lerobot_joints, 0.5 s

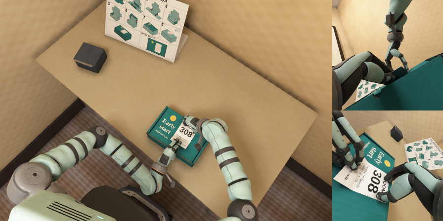R joints 76 37 -71 74 113 -57 -17, 563 -30 96, 0 1 -100, 26 97 1, 35, tips 12 15 104, 18 63 105, 3 63 105. L joints 58 15 -92 94 85 132 -115, 477 -28 98, 88 -5 -47, -47 -19 -86, 0, tips 14 -35 105, 17 -43 106, 4 -45 105. Torso joints 242. Base. Camera 235 -139 1144, 30 21 -93, 56 -83 -1
{"right_j1.pos": 76.3, "right_j2.pos": 37.4, "right_j3.pos": -70.9, "right_j4.pos": 73.7, "right_j5.pos": 112.8, "right_j6.pos": -56.7, "right_j7.pos": -17.2, "right_grip.pos": 44, "right_thumb_x.pos": 12.3, "right_thumb_y.pos": 14.9, "right_thumb_z.pos": 104.3, "right_index_x.pos": 17.6, "right_index_y.pos": 62.7, "right_index_z.pos": 105.1, "right_middle_x.pos": 3.4, "right_middle_y.pos": 62.9, "right_middle_z.pos": 104.7, "left_j1.pos": 57.7, "left_j2.pos": 15.1, "left_j3.pos": -92.4, "left_j4.pos": 94.3, "left_j5.pos": 84.6, "left_j6.pos": 132.3, "left_j7.pos": -114.6, "left_grip.pos": 0, "left_thumb_x.pos": 13.7, "left_thumb_y.pos": -35.2, "left_thumb_z.pos": 104.6, "left_index_x.pos": 16.7, "left_index_y.pos": -42.7, "left_index_z.pos": 105.6, "left_middle_x.pos": 4.0, "left_middle_y.pos": -45.1, "left_middle_z.pos": 104.6, "t1.pos": 242.0, "forward.pos": 0.0, "left.pos": 0.0, "turn_left.pos": 0.0}

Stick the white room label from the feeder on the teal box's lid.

{"right_j1.pos": 77.4, "right_j2.pos": 42.4, "right_j3.pos": -74.5, "right_j4.pos": 84.4, "right_j5.pos": 109.0, "right_j6.pos": -52.9, "right_j7.pos": -10.2, "right_grip.pos": 43, "right_thumb_x.pos": 12.8, "right_thumb_y.pos": 15.9, "right_thumb_z.pos": 104.6, "right_index_x.pos": 17.9, "right_index_y.pos": 62.8, "right_index_z.pos": 105.8, "right_middle_x.pos": 3.6, "right_middle_y.pos": 62.8, "right_middle_z.pos": 105.7, "left_j1.pos": 57.6, "left_j2.pos": 15.2, "left_j3.pos": -92.3, "left_j4.pos": 94.7, "left_j5.pos": 84.3, "left_j6.pos": 132.5, "left_j7.pos": -115.0, "left_grip.pos": 0, "left_thumb_x.pos": 20.5, "left_thumb_y.pos": -52.2, "left_thumb_z.pos": 97.5, "left_index_x.pos": 16.3, "left_index_y.pos": -32.3, "left_index_z.pos": 101.5, "left_middle_x.pos": 4.1, "left_middle_y.pos": -39.0, "left_middle_z.pos": 102.0, "t1.pos": 241.1, "forward.pos": 0.2, "left.pos": 0.0, "turn_left.pos": 0.0}
